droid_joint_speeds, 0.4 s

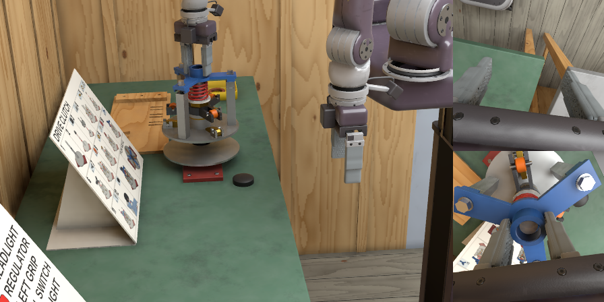R joints 9 28 31 86 1 36 -68, 468 -254 251, -1 1 -100, -84 54 1, 44. L joints 40 11 27 136 -1 6 -39, 230 329 250, 0 0 -100, 0 100 0, 94. Torso joints 837. Base. Camera 539 1545 856, -7 -90 -42, -100 9 -3

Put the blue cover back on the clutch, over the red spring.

[0.00, 0.06, 0.02, -0.03, 0.00, -0.06, 0.00, 0.64, 0.00, 0.00, 0.00, 0.00, -0.01, 0.00, 0.01, 0.00, 0.000, 0.000, 0.000, 0.000]
